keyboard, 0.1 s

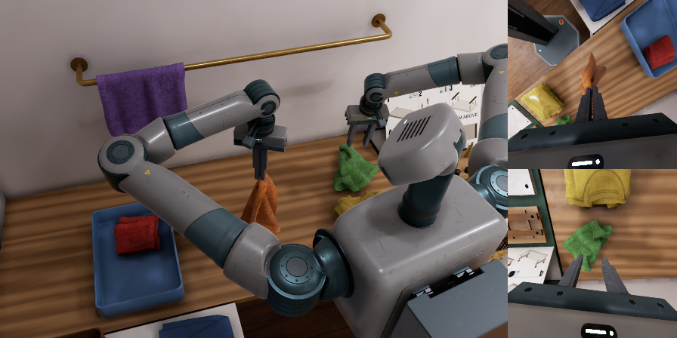R 353 1116 1169, -4 99 13, -100 -3 -9, 46. L 15 943 862, 0 100 0, -98 0 21, 4. Base. Camera 2099, 0 73 68, 100 0 0

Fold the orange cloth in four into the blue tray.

L> d4 s5 e3 x2
